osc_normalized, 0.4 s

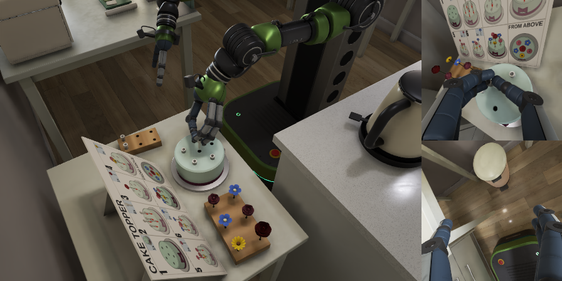R 512 -112 28, 36 13 -92, -36 -89 -27, 126, tips 0 -75 146, 12 74 147, -12 74 147. L 582 265 120, 62 52 -59, 27 -85 -46, 0, tips 0 8 144, 12 -4 144, -12 -12 146. Base. Camera 830 725 730, -34 -55 -77, -85 53 0

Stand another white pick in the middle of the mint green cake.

[0.000, 0.000, 0.000, 0.000, 0.000, 0.000, -1.00, 0.000, 0.000, 0.000, 0.000, 0.000, 0.000, 0.000, 0.000, 0.000, 0.008, -0.014, -0.070, 0.073, 0.046, 0.000, 1.00, 0.000, 0.000, 0.000, 0.000, 0.000, 0.000, 0.000, 0.000, 0.000, 0.000, 0.000, 0.000]
